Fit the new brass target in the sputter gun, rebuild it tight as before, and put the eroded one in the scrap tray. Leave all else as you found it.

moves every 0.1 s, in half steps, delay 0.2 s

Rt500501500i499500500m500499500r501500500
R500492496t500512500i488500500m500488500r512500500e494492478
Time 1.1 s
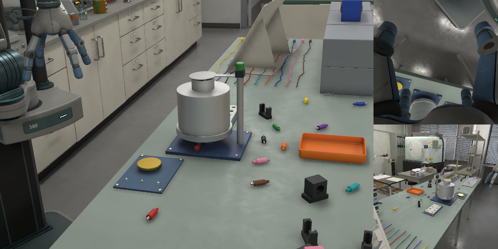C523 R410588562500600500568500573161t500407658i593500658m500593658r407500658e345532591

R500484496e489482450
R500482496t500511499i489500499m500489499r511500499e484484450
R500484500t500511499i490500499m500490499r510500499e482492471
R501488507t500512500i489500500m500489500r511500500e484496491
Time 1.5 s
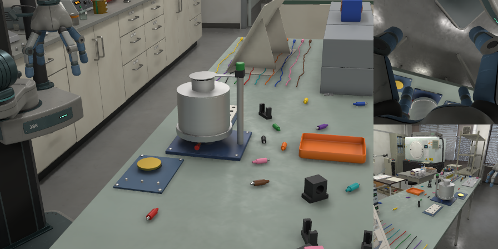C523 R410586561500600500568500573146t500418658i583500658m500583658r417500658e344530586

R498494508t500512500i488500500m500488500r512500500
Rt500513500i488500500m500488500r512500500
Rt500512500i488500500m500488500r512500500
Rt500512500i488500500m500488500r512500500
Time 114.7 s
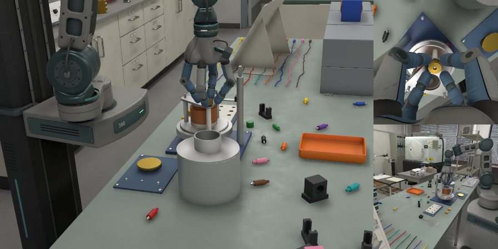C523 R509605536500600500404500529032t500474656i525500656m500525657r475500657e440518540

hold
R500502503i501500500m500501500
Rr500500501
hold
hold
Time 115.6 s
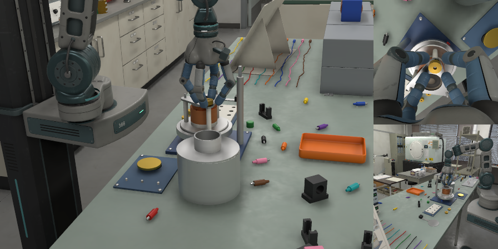C523 R509605537500600500409500541037t500472658i528500657m500528657r471500658e440518540

R500500500500614500500
R500500500500618500500
R500500500500618500500
R500500500500618500500
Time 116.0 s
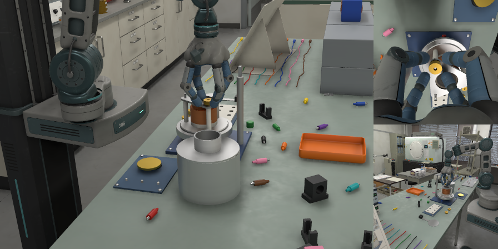C523 R509605537500600500462500593037t500472658i528500657m500528657r471500658e441518540

R500498500500616500500e498504497
R500498500500616500500
R497500500500618500500
R501502502500618500500
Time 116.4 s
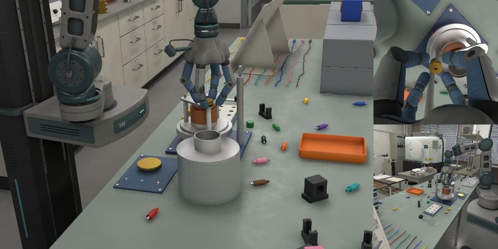C523 R509605537500600500547500588037t500472658i528500657m500528657r471500658e441518540

R500500500500616500500
R500498500500616500500
R500500500502618499500
R500500500502618499500
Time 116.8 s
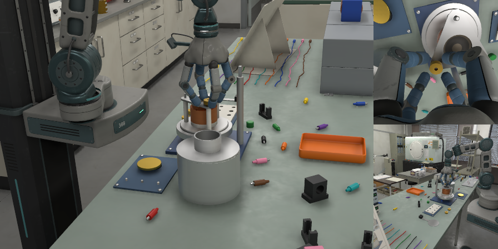C523 R509605537500600500598500521037t500472658i528500657m500528657r471500658e441518540

R500500500500616500500
R500500500500616500500
R500500500500618500500
R499500498500618500500
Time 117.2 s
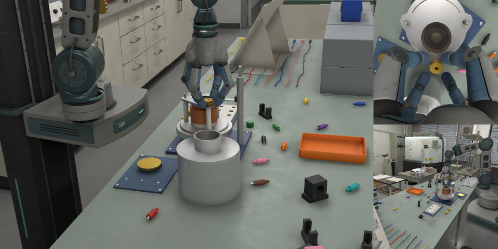C523 R509605537500600500579500439037t500472658i528500657m500528657r471500658e441517540

R500500500500616500500e500504497
R500500500500616500500
R497498500500618500500
R500500500502614499500t500506500i495500500m500495500r507500500
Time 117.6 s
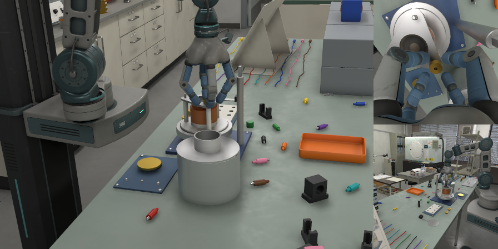C523 R509605537500600500504500400037t500472658i528500657m500528657r471500658e441518540

R503500500500592500500t500512500i489500500m500489500r513500500
R500500500500566500500t500512499i489500500m500488500r513500499
R500500500500536500500t500506499i493500500m500493500r506500499
R499500498500508500500t500503499i499500500m500499500
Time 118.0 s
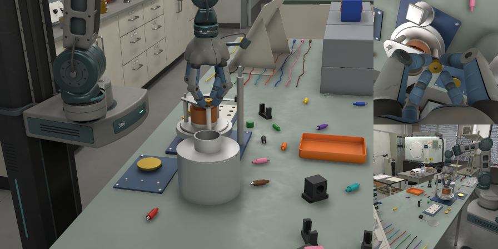C523 R509605537500600500435500424024t500479658i522500657m500522657r479500658e441518540

R499502498500478500500t500507496i491500495m500492495r510500495
R500502500500450500500t500512493i484500491m500485491r517500491
R500500500500418500500t500515492i480500489m500480489r521500489
R500500500500396500500m500481490
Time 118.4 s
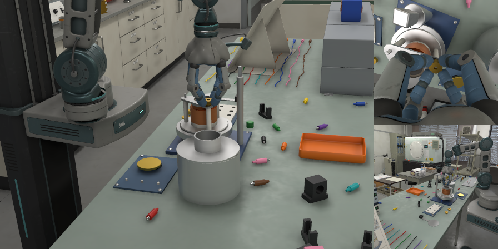C523 R509605537500600500436500423020t500481658i520500658m500519657r481500658e441517540

R500498500500386500500
R500498500500382500500
R500500500500382500500
R500500500500384500500
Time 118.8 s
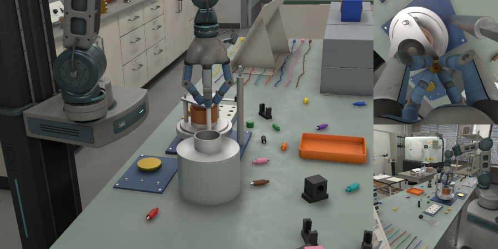C523 R509605537500600500507500400019t500481657i519500657m500519657r482500657e441517540

R500500500500384500500
R498500501500382500500
R498500501500382500500
R498500501500382500500
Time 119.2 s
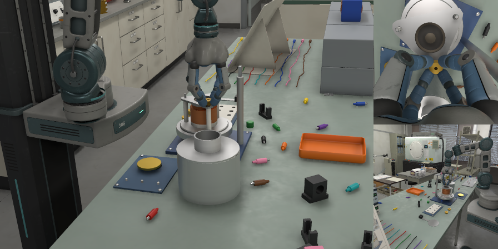C523 R509605536500600500581500441019t500481657i519500657m500519657r482500657e441517540

R498500501498384501500
R498500501498384501500
R498500501500382503500
R497500500501382502500
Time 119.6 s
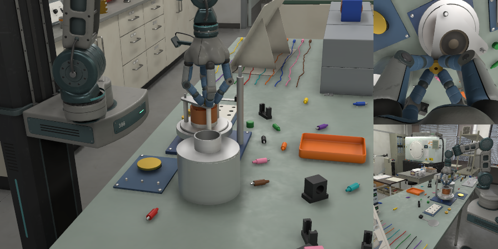C523 R509605537501600500597499524019t500481657i519500657m500519657r482500657e440517540

R497500500500384500500
R497500500500384500500
R497500500498384501500
R497500500498384501500
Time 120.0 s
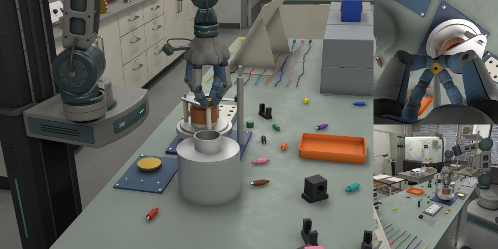C523 R510605537501600500544500590019t500481657i519500657m500519657r482500657e441518540

R497500500500382500500e496508495
R497500500500382500500
R497500500500384500500
R497500500498388501500
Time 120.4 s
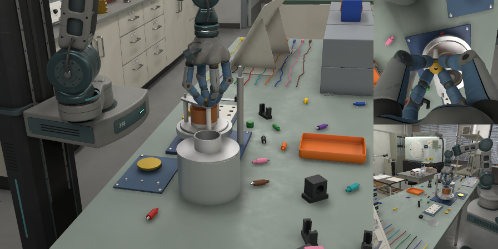C523 R510605537500600500460500592019t500481657i519500657m500519657r482500658e441518540

R497500500500408500500
R497500500500432500500t500510496i485500493m500486493r516500492
R499500498500462500500t500504499i495500498m500495498r505500498
R499500498500486500500t500499500i501500500m500501500r499500500
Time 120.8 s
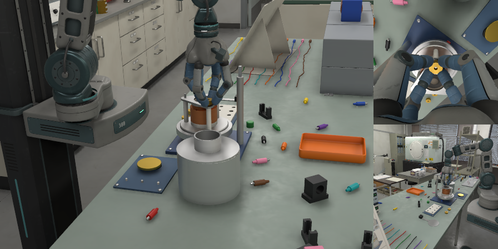C523 R509605537500600500408500540019t500481657i519500657m500519657r482500658e440518540

Rt500497500i503500500m500503500r497500500
Rt500495500i505500500m500505500r495500500
Rt500492499i509500500m500509500r491500499
R500500500i506500500m500507500
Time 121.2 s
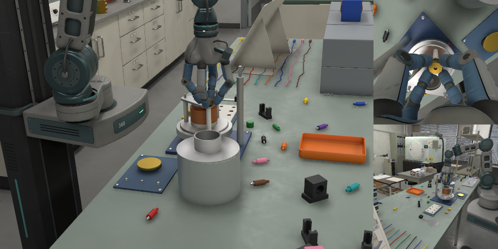C523 R509605537500600500404500529024t500478658i521500657m500521657r479500658e440518540

Rr495500500
R500500500500504500500t500499500r499500500
R500500500500524500500
R500500500500550500500
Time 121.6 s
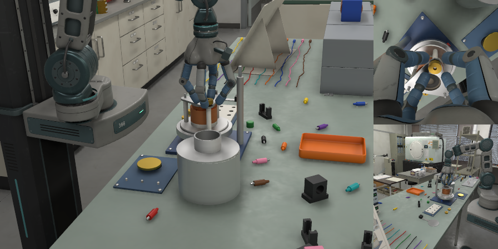C523 R509605537500600500405500530038t500471657i528500657m500528657r471500657e440518540

R501500502500580500500
R501500502500604500500
R500500500500614500500
R499500498500618500500
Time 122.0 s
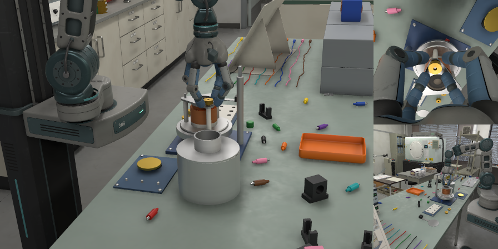C523 R509605537500600500427500569039t500471657i528500657m500529657r471500657e440518540

R500500500500618500500
R500500500500616500500
R500500500500616500500
R500500500501616502500
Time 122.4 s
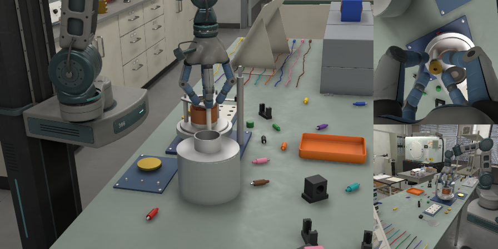C523 R509605537500600500506500600039t500471657i528500657m500529657r471500657e440518540

R500500500501618502500
R500500500500618500500e498504497
R500500500500616500500
R497500500500616500500
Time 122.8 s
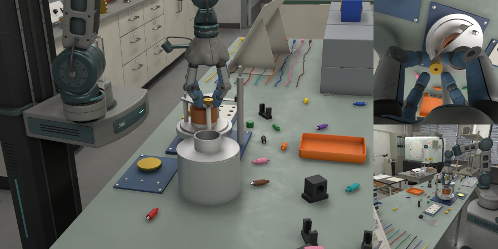C523 R509605537500600500580500560039t500471657i528500657m500529657r471500657e441518540

R503500500500616500500
R501500502500618500500
R498500501500618497500
R500500500499616498500
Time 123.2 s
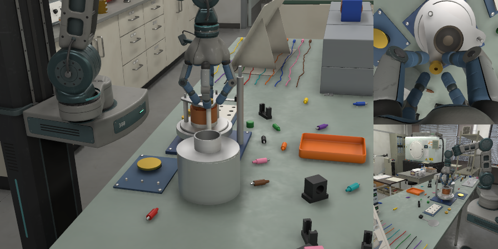C523 R509605537500600500597500478039t500471657i528500657m500529657r471500657e441518540

R502498499500616500500
R500500500502616499500
R499500498502618499500
R499500498500618500500
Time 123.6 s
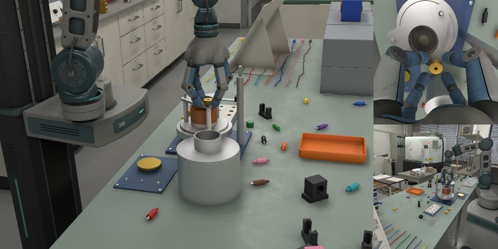C523 R509605537500600500546500411039t500471657i528500657m500529657r471500657e441518540

R500500500500616500500
R500500500500612500500t500505500i494500500m500495500r506500500
R500500500500592500500t500511500i488500500m500489500r512500500
R500500500500568500500t500511500i488500500m500489500r512500500e499504496
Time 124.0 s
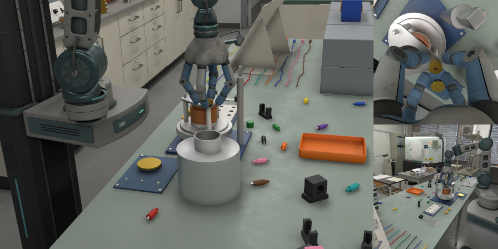C523 R509605537500600500462500408038t500471657i528500657m500528657r472500657e441517540

R500500503500536500500t500503500i498500499m500497500r502500499
R497498500500508500500t500502498i495500496m500496497r506500496
R500500500500478500500t500507495i486500492m500489493r513500492
R500500500500450500500t500509494i483500491m500486492r515500492
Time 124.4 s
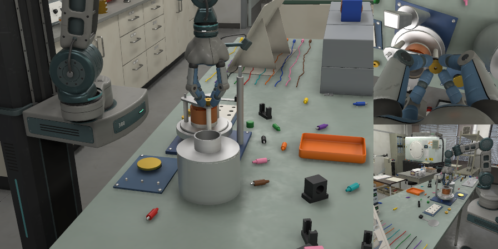C523 R509605537500600500427500431023t500479658i521500658m500520658r480500658e441518540

R500498500500418500500t500506497i488500494m500490495r511500495
R500498500500394500500t500507497i486500493m500489495r512500494
R500498500500386500500t500508496i484500492m500488494r514500493
R498498501500384500500t500510496i482500491m500486493r516500492
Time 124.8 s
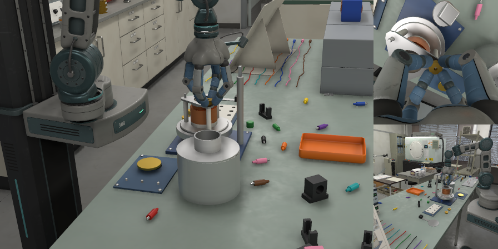C523 R509605537500600500465500406020t500480656i519500656m500519656r481500656e441518540

R498498501500382500500
R498498501501382502500
R498498501501382502500t500509495m500485492
R498498501500384500500
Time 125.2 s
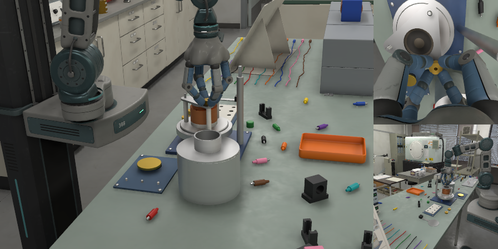C523 R509605537501600500549500413019t500481656i519500656m500519656r482500656e440518540

R497498500500384500500
R497498500498382501500
R498498501498382501500
R497498500500384500500
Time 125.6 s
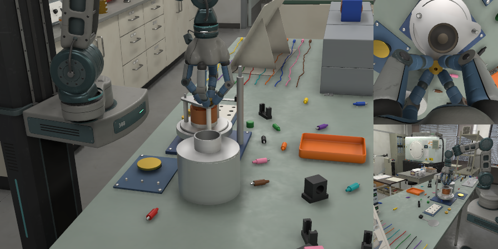C523 R510605537500600500598500481019t500481656i519500656m500519656r481500656e441518540

R497498500500384500500
R497498500498384501500
R497498500498384501500
R497498500498384501500
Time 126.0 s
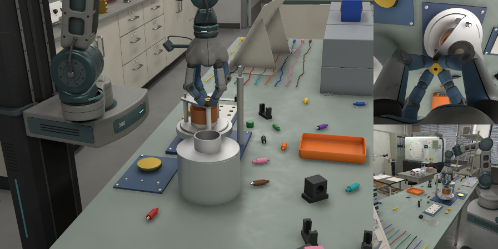C523 R510605537501600500578499563019t500481656i519500656m500519656r481500656e440518540

R497498500500382500500
R497498500500382500500
R499498498498384501500e498508497
R499498498498384501500
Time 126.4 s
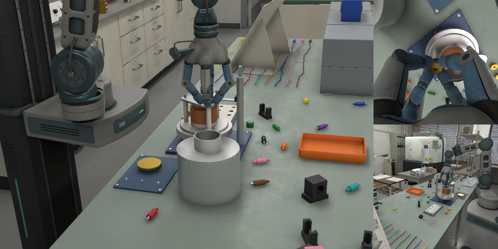C523 R509605537501600500502500600019t500481656i519500656m500518656r481500656e441518540

R497498500500384500500
R499500498500388500500t500509496m501486493
R499498498500408500500
R499498498500432500500t500507497i487500493m501489495r512500494
